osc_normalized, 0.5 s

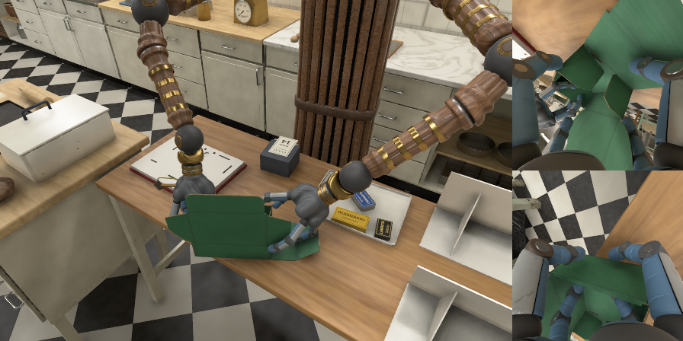R 782 -198 42, 37 18 -91, -85 46 -25, 55, tips 0 -41 176, 38 0 175, -6 34 175, -38 0 175. L 699 24 75, 25 -68 -69, -19 67 -72, 145, tips 0 79 178, 85 0 179, 0 -85 179, -85 0 178. Base. Camera 1333 276 863, -69 -33 -65, -41 91 -3

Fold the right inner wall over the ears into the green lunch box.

[-0.034, 0.024, -0.013, 0.000, 0.000, 0.000, 0.42, 0.000, 0.022, -0.009, -0.022, 0.000, -0.010, 0.001, -0.022, -0.010, 0.022, 0.000, -0.010, 0.000, 0.000, 0.000, 0.000, 0.000, 0.000, -0.96, 0.000, 0.000, 0.000, 0.000, 0.000, 0.000, 0.000, 0.000, 0.000, -0.007, 0.000, 0.006, 0.000, 0.000, 0.000]
